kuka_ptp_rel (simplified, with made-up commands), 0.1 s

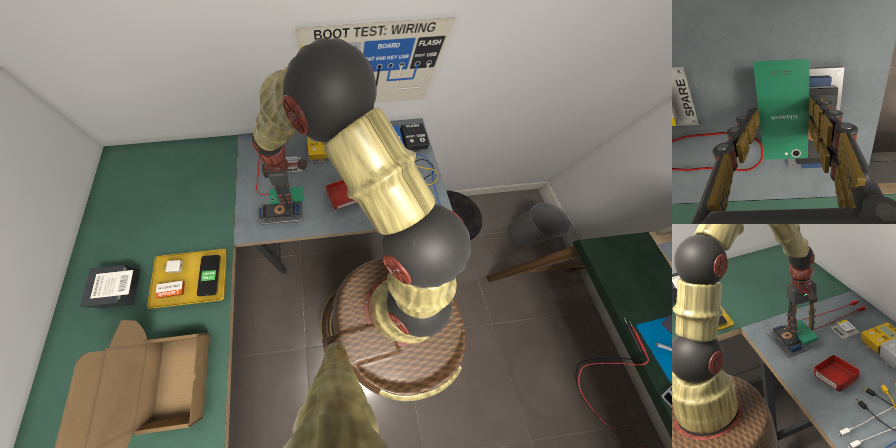R joints -26 20 30 95 1 36 -57, 522 243 70, -2 0 -100, -99 13 2, 58. Torso joints 262. Camera 33 181 878, 37 -10 -92, -24 -97 0

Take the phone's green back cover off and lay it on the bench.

PTP_REL {A1 1.95, A2 1.28, A3 -0.12, A4 -1.26, A5 -0.05, A6 0.09, A7 -1.91}
GRIP(46.0)
